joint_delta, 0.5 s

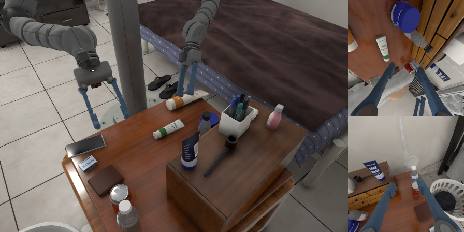R joints 26 35 -36 98 24 -59 57, 695 -252 319, 84 5 -54, 5 -100 0, 68. L joints 16 31 -49 100 31 -43 -29, 542 65 188, 62 -47 -63, 76 14 64, 65. Camera 1197 -306 812, -63 31 -71, 43 90 1

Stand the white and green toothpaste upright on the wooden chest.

R500501500500501502499500 L693367413205941289503495
